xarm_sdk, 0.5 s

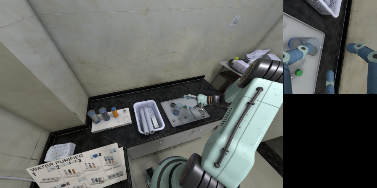R 411 -300 216, 62 51 -59, 77 -28 57, 75, tips 0 -46 146, 39 23 147, -39 23 147. Base. Head -16 48. Camera 46 189 827, 65 -18 -74, -27 -96 0
arm.set_servo_cartesian([410.6, -299.8, 215.7, 136.2, -34.6, 98.9])
arm.set_gripper_position(449)
arm.move_thumb(0.0, -46.2, 146.5)
arm.move_index(39.5, 22.6, 146.5)
arm.move_middle(-38.7, 22.5, 146.5)
base.move(0.0, 0.0, 0.0)
head.move(-15.7, 47.6)

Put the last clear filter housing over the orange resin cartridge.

arm.set_servo_cartesian([416.2, -289.5, 204.8, 148.7, -11.3, 112.4])
arm.set_gripper_position(383)
arm.move_thumb(0.0, -43.1, 147.2)
arm.move_index(37.5, 21.3, 146.1)
arm.move_middle(-37.0, 21.5, 146.1)
base.move(0.0, -0.1, 0.0)
